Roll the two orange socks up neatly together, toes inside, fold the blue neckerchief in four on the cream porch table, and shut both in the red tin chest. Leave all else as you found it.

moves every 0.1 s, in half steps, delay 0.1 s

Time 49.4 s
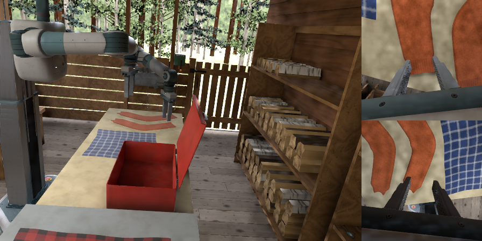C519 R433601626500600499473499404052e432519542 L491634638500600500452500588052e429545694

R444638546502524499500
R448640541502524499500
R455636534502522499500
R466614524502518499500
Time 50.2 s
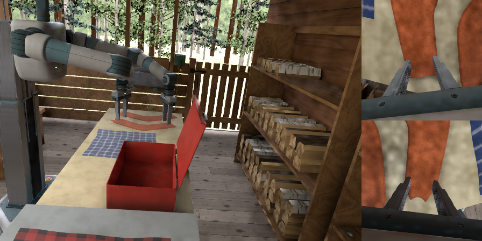C519 R422638636500600500453500411052e433545556 L491638637500600500452500588052e429548692

hold
R497498499
hold
hold
hold
R496496498
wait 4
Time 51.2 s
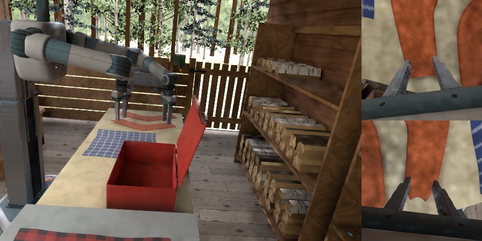C519 R421638636500600500453500412052e433545556 L491638637500600500452500588052e429548692

R498502501 L497502499
R498508501 L498508501
R498512501 L498512501
R498512501 L498512501
R498512501 L500512500
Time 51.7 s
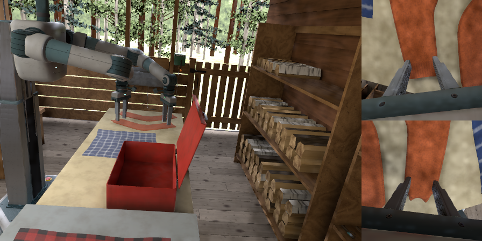C519 R421639636500600500453500412052e433546556 L491639638500600500452500588052e429549692

R498512501 L499510498
R498514501 L497512499
R500514500 L497512499
R499514498 L497512499
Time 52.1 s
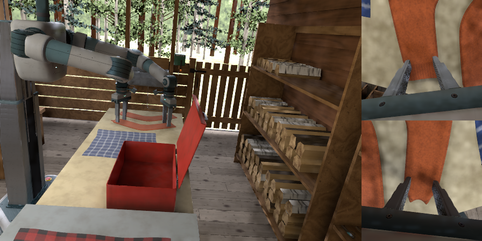C519 R421641636500600500453500412052e433548557 L491642638500600500452500588052e429550691

R497512499 L497512499
R497512499 L497512499
R497498499 L497498499
hold
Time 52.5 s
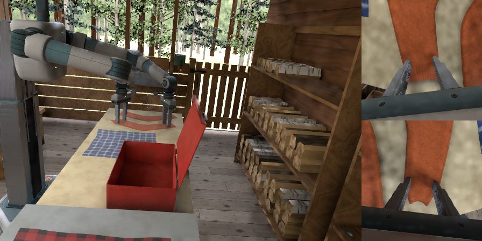C519 R421643636500600500453500412052e433549557 L491643638500600500452500588052e429551691

hold
hold
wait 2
R497502499 L497500499
R497504499502500499490 L498502501500500500490
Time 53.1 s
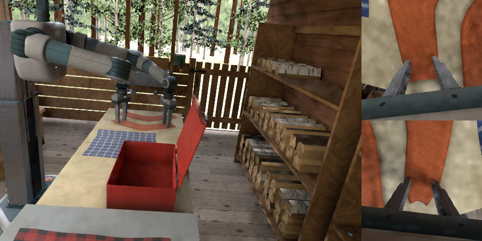C519 R421643636500600500453500412052e433549557 L491643638500600500452500588052e429551691

R497504499502500499490 L498502501500500500490
R499502498500500500490 L497502499500500500490
R499502498501500502490 L497502499500500500490
R500502500501500502490 L497502499500500500490
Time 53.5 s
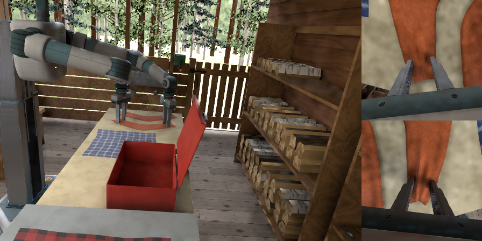C519 R421643636500600500453500412032e433549556 L491643638500600500452500588033e429551691

R500502500500500500490 L498502501500500500490
R498502501500502500490 L498502501500500500490
R497502499500500500490 L498502501500500500490
R497502499500500500491 L498502501500500500490
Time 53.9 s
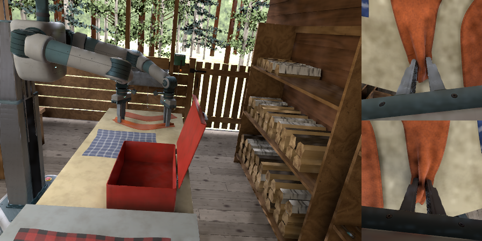C519 R422643636500600500453500412013e433549556 L491643638500600500452500588013e429551691

R497502499500500500493 L497502499500500500493
R497502499500500500495 L497502499500500500494
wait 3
R500492500500500500490 L494492502
R503476505 L493478504
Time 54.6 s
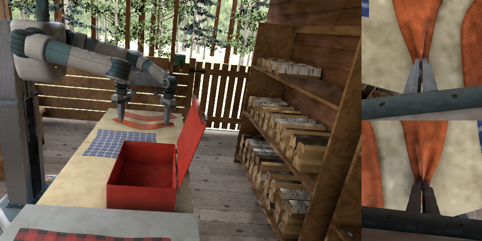C519 R421643636500600500453500412004e433549556 L491643638500600500452500588005e429551691

R507448519500498500500 L491452520500498500500
R509426540500496500500 L490430537
R511422565 L491424560500496500500
R510434586500494500500 L492434576e494462565
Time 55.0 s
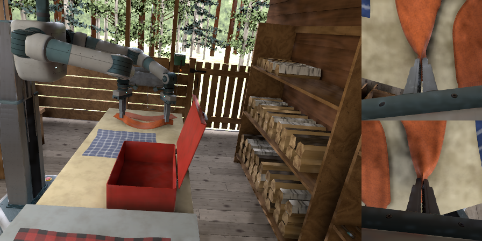C519 R423635640500600501454500411004e433545558 L491635641500600500452500588005e429548695

R509456599 L495452591501496502500e488470570
R505476608500494500500 L499468598501496502500e486478566
R502498610 L501486602e482490564
R498516608502496499500 L505496604500496500500
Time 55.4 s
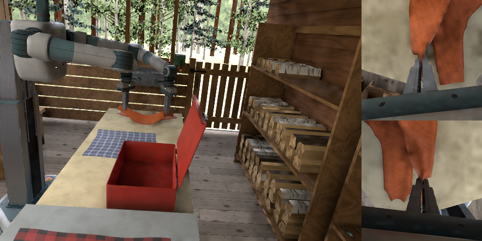C519 R425628656499600500456499410004e433541572 L490628656500600500450500586005e427542708

R493544597502496499500 L504512602500496500500
R490562580502496499500 L506526598500496500500
R490562554502496499500 L508546587500496500500
R492550529 L513558572500496500500
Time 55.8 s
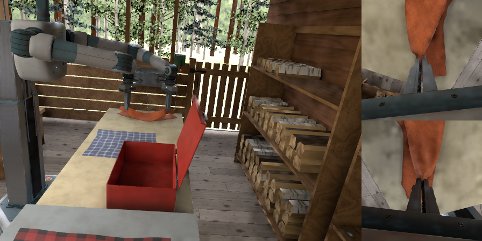C519 R424635672499600500458499409004e429545588 L491631673500600500448500585005e423542719

R495530510 L510558548
R496514500502500499522 L507544526502498499521
hold
R496496498502500499540 L501506502502500499540
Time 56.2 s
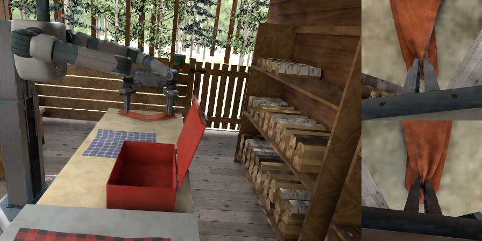C519 R423640674500600500459500409023e427550592 L493640681499600500447500585024e421548721

R499492498500500500526 L499496498500500500526
R499492498
hold
hold
